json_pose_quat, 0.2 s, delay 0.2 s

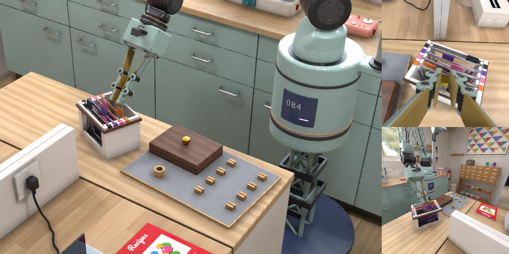R 559 -433 154, 63 -9 -77, -14 -99 0, 16. Base. Camera 1880 652 1210, -70 -43 -57, -54 84 2
{"arm": {"position": [0.559, -0.433, 0.154], "rotation": [0.023, 0.939, -0.067, 0.337], "gripper": 0.016}, "base": [0.000, 0.000, 0.000]}

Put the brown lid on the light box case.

{"arm": {"gripper": 0.046}}
